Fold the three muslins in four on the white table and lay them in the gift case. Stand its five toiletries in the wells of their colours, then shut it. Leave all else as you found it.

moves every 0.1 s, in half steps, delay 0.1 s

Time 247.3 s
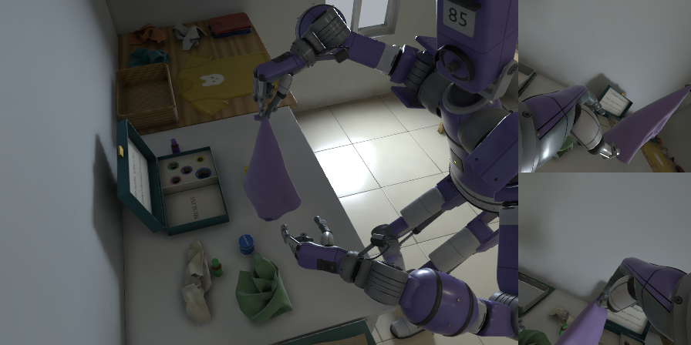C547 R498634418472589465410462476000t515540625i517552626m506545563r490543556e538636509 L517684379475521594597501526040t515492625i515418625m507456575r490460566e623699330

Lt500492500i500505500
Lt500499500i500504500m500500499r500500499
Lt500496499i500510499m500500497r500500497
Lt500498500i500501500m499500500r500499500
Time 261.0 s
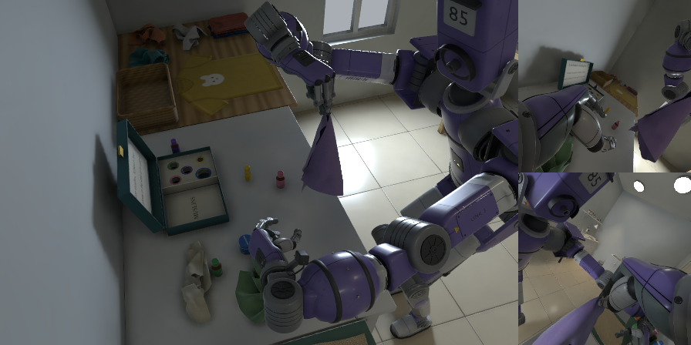C547 R531634420524594475564465431000t514541624i517552626m506545563r490543556e532646490 L507679374549542576584500445026t515481624i515425625m506456574r490460566e569665352

hold
hold
hold
hold
hold
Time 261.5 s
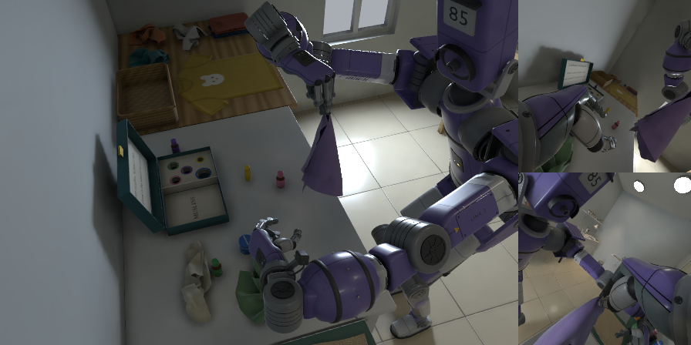C547 R531634420524594475564465431000t514541624i517552626m506545563r490543556e532646490 L507679374549542576584500445026t515481624i515425625m506456574r490460566e569665352

hold
hold
hold
hold
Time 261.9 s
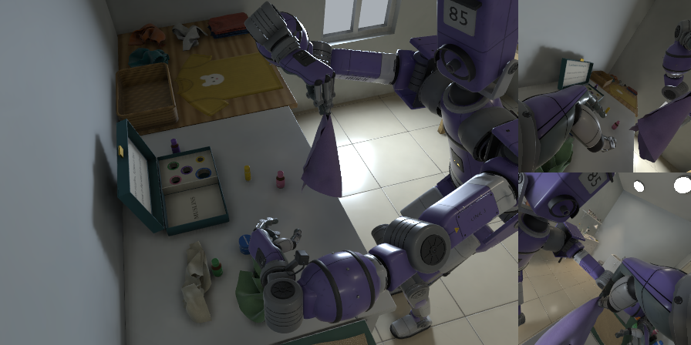C547 R531634420524594475564465431000t514541624i517552626m506545563r490543556e532646490 L507679374549542576584500445026t515481624i515425625m506456574r490460566e569665352

hold
hold
hold
hold
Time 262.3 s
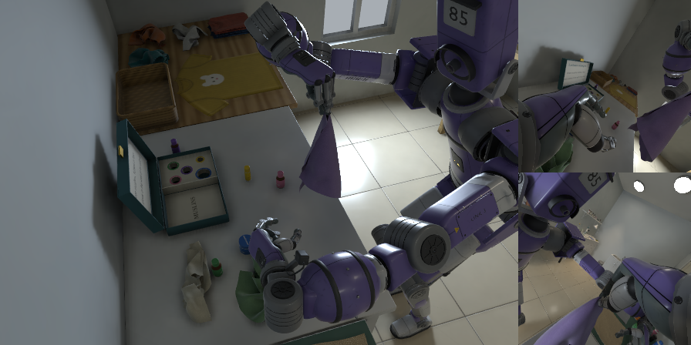C547 R531634420524594475564465431000t514541624i517552626m506545563r490543556e532646490 L507679374549542576584500445026t515481624i515425625m506456574r490460566e569665352

hold
hold
hold
hold
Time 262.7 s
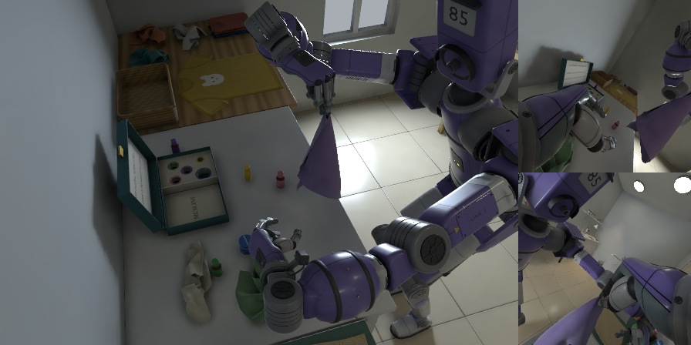C547 R531634420524594475564465431000t514541624i517552626m506545563r490543556e532646490 L507679374549542576584500445026t515481624i515425625m506456574r490460566e569665352

hold
hold
hold
hold
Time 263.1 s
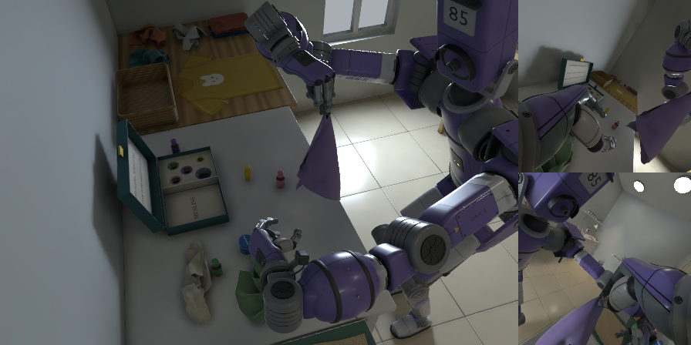C547 R531634420524594475564465431000t514541624i517552626m506545563r490543556e532646490 L507679374549542576584500445026t515481624i515425625m506456574r490460566e569665352

hold
hold
hold
hold
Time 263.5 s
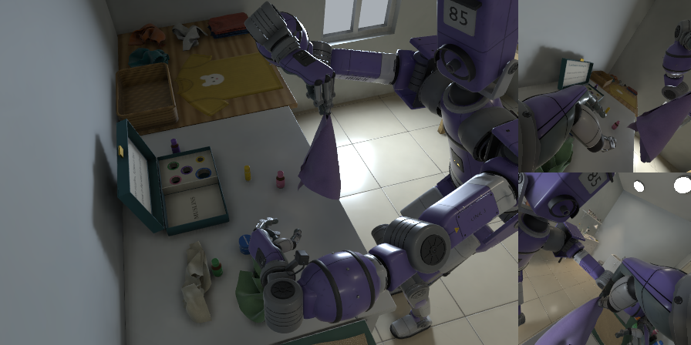C547 R531634420524594475564465431000t514541624i517552626m506545563r490543556e532646490 L507679374549542576584500445026t515481624i515425625m506456574r490460566e569665352

hold
hold
hold
hold
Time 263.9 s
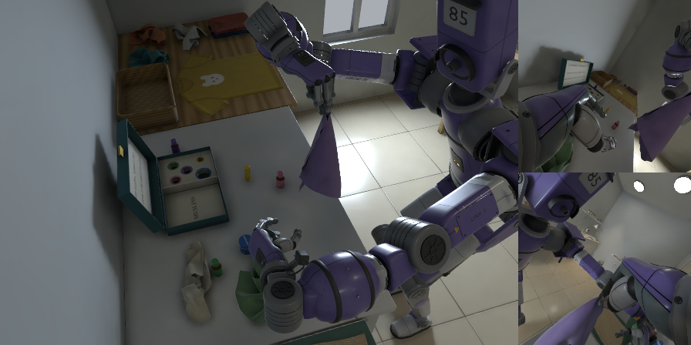C547 R531634420524594475564465431000t514541624i517552626m506545563r490543556e532646490 L507679374549542576584500445026t515481624i515425625m506456574r490460566e569665352

hold
hold
hold
hold
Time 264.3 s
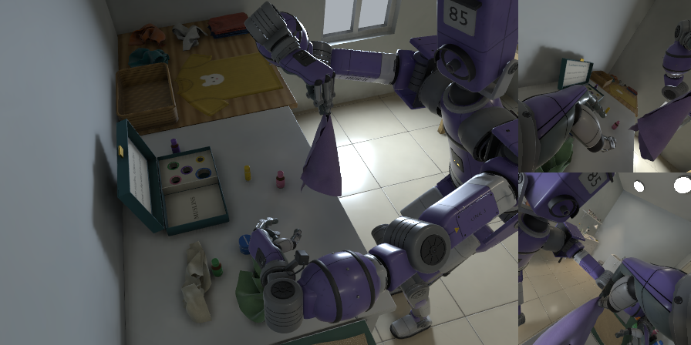C547 R531634420524594475564465431000t514541624i517552626m506545563r490543556e532646490 L507679374549542576584500445026t515481624i515425625m506456574r490460566e569665352

hold
hold
hold
hold
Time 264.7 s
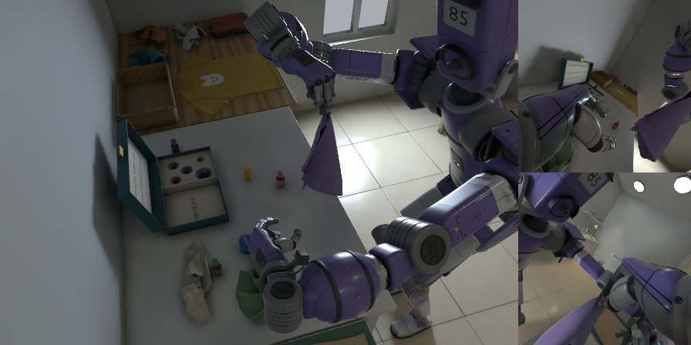C547 R531634420524594475564465431000t514541624i517552626m506545563r490543556e532646490 L507679374549542576584500445026t515481624i515425625m506456574r490460566e569665352

hold
hold
L505514522509500494500t500495500i500504500
L512526544519498489500
L517530551524498485500t500495500
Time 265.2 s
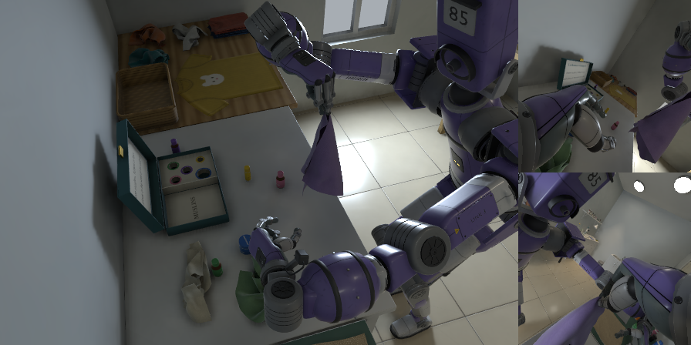C547 R531634420524594475564465431000t514541624i517552626m506545563r490543556e532646490 L507680376550539577584500445024t515480624i515425625m506456574r490460566e570669352

L519528552525498483500t500496500i500503500
L517528554527496484500i500503500
L517528554526496486500i500503500e533570505
L519530552524498485500t500498499i500501500e531564511
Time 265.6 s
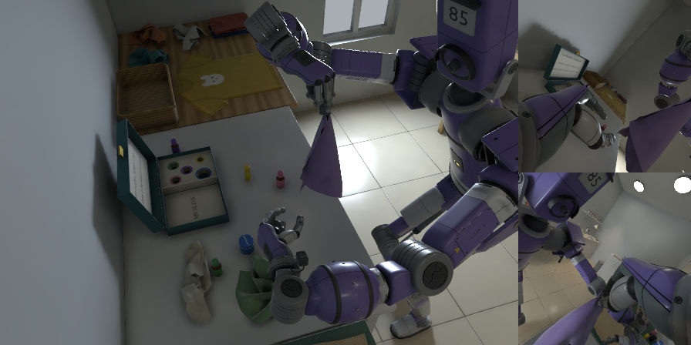C547 R531634420524594475564465431000t514541624i517552626m506545563r490543556e532646490 L511686388552518584585500447017t515475624i516430625m506456574r490460566e577687351

L516528549521498485500t500493498i500505499m500500497r500500498e527558517
L509516530515498491500t500501500i499499500m501500500r500500501e516536513
L503506509t500498500i500502500m500500499r500500499
Lt501495499i501506499m500500497r500500497
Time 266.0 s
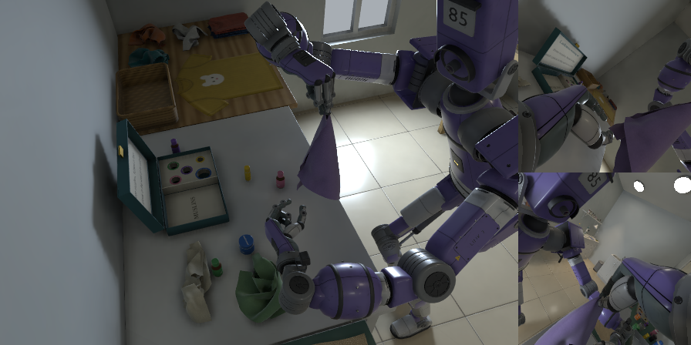C547 R531634420524594475564465431000t514541624i517552626m506545563r490543556e532646490 L514690398552501586586500448011t515471623i516432625m506456573r490460565e583699354

L500500500i501507499r500500497
Lt499503501i499498501m500500502r500500502
Lt499507502m500500502
Lm500500502
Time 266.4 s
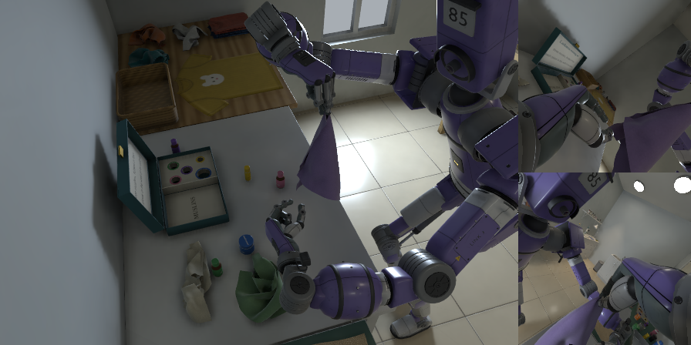C547 R531634420524594475564465431000t514541624i517552626m506545563r490543556e532646490 L515690398551500586586500449006t516468623i516436625m506457571r490460564e583699354

Lm500500502
hold
hold
hold
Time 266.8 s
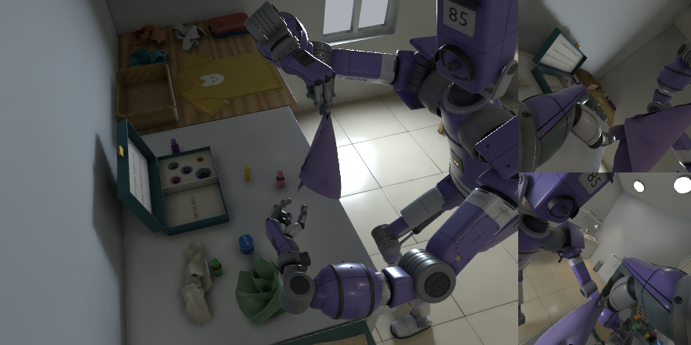C547 R531634420524594475564465431000t514541624i517552626m506545563r490543556e532646490 L515690398551500586586500449015t515474625i515432626m506457574r490460566e583699354

hold
hold
hold
hold
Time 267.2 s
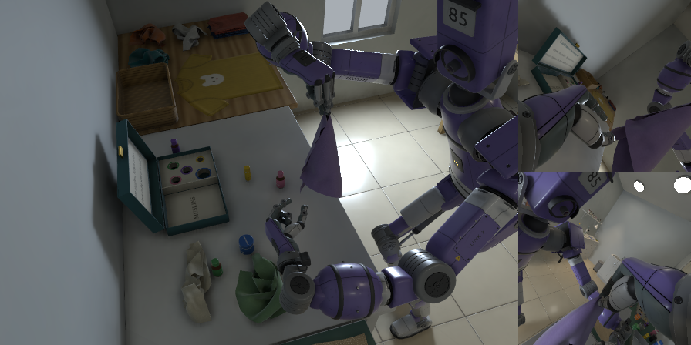C547 R531634420524594475564465431000t514541624i517552626m506545563r490543556e532646490 L515690398551500586586500449015t515474625i515432626m506457574r490460566e583699354

hold
hold
hold
hold
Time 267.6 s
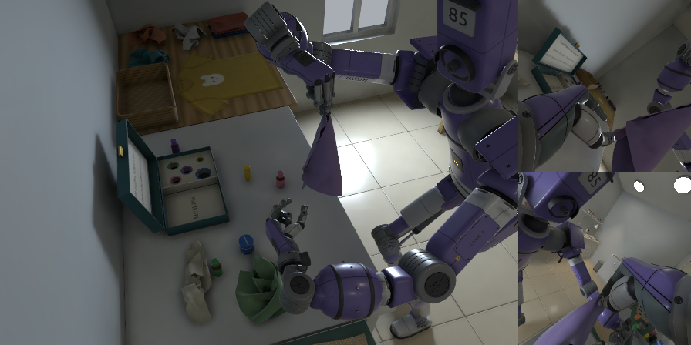C547 R531634420524594475564465431000t514541624i517552626m506545563r490543556e532646490 L515690398551500586586500449015t515474625i515432626m506457574r490460566e583699354

hold
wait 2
L507500512
L515498524
L518498528
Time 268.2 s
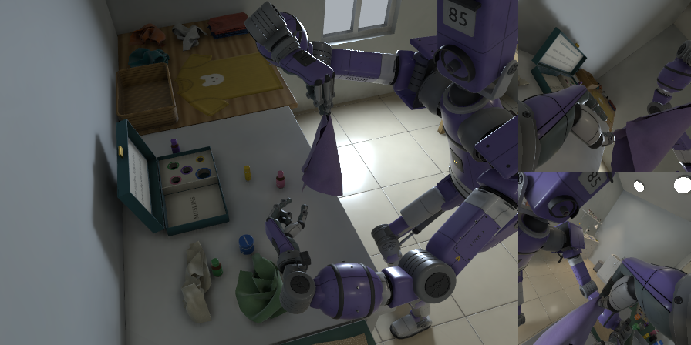C547 R531634420524594475564465431000t514541624i517552626m506545563r490543556e532646490 L515690399551500586586500449015t515474625i515432626m506457574r490460566e584700354

L516496527
L518498528
L516498527
L509498515
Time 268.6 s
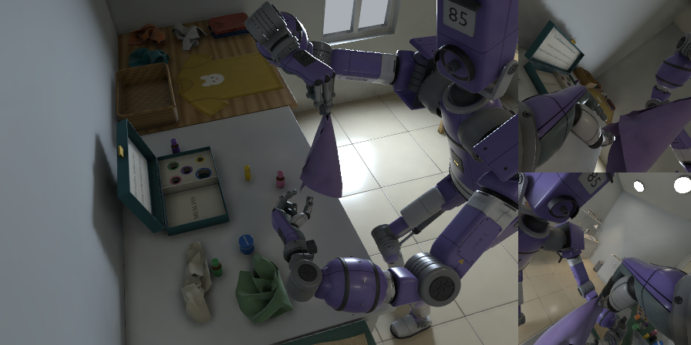C547 R531634420524594475564465431000t514541624i517552626m506545563r490543556e532646490 L519690405551500586586500449015t515474625i515432626m506457574r490460566e588704354

hold
hold
hold
hold
